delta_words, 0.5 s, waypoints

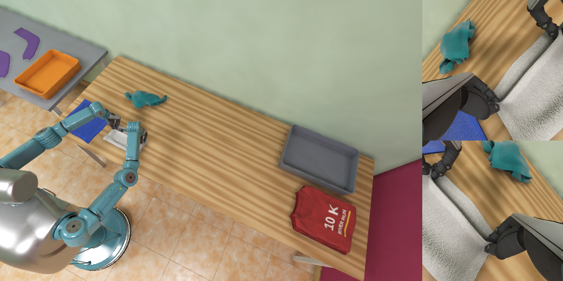R -351 1268 597, -13 91 -39, 28 41 87, 0, tips 14 40 124, 22 51 126, 5 53 125. L -541 1267 690, -22 91 -34, -48 -41 -77, 0, tips 13 -42 123, 20 -56 126, 4 -55 125. Base. Camera 1296, 7 90 44, 100 -8 0

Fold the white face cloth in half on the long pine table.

R right 3 away 5 tipaway 4 tipright 1 open 1t504528487i496480490m500491495 L right 1 down 1 away 4 tipaway 3 tipright 2t505476489i500522490m500509496 B500500500
